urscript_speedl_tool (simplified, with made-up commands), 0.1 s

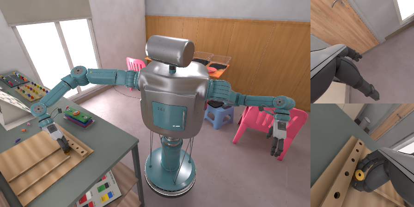R -512 649 569, 0 100 0, 73 0 -68, 38, tips 15 20 124, 24 73 125, 7 73 125. L 585 627 538, 0 100 0, 31 0 95, 96, tips 15 12 123, 21 -106 124, 4 -106 125. Base. Camera 676, -1 56 83, 100 1 0

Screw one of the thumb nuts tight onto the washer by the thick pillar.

right: speedl(in_tool([0.000, 0.000, 0.000, 0.00, 0.00, 0.00]), a=5)
right: rq_move(154)
right: set_thumb([0.000, 0.000, 0.000])
right: set_index([0.000, 0.000, 0.000])
right: set_middle([0.000, 0.000, 0.000])
left: speedl(in_tool([0.000, 0.000, 0.000, 0.00, 0.00, 0.00]), a=5)
left: rq_move(0)
left: set_thumb([0.000, 0.000, 0.000])
left: set_index([0.000, 0.000, 0.000])
left: set_middle([0.000, 0.000, 0.000])
set_base([0.000, 0.000, 0.00])
